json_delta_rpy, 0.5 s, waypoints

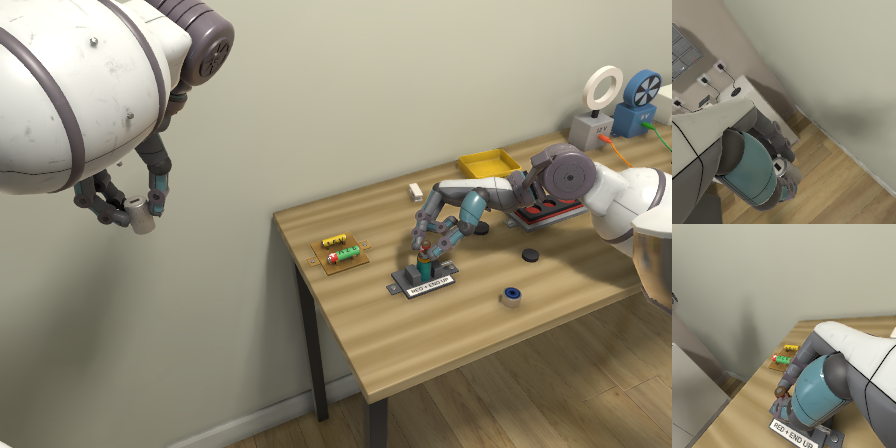R 659 -114 79, -20 80 -57, 97 24 0, 2, tips 21 41 153, 24 73 155, 8 54 86. L 761 302 262, 0 1 -100, -29 -96 0, 20, tips 21 -37 153, 34 -76 154, 9 -78 154. Base. Camera 152 292 643, 71 -33 -62, -46 -88 -6

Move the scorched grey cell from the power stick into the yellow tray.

{"right": {"position": {"x": 8.3, "y": -15.0, "z": 43.8}, "rotation": {"roll": -2.6, "pitch": -3.0, "yaw": 2.3}, "grip": 0.00, "thumb": {"thumb_x": 1.6, "thumb_y": 16.0, "thumb_z": -4.8}, "index": {"index_x": 2.4, "index_y": -15.7, "index_z": -5.4}, "middle": {"middle_x": 0.0, "middle_y": 0.0, "middle_z": -5.7}}, "left": {"position": {"x": -0.1, "y": 0.1, "z": 0.1}, "grip": 0.04, "thumb": {"thumb_x": 2.0, "thumb_y": -14.6, "thumb_z": -3.5}, "index": {"index_x": -1.7, "index_y": 8.2, "index_z": -2.6}, "middle": {"middle_x": -0.3, "middle_y": 6.8, "middle_z": -3.0}}}
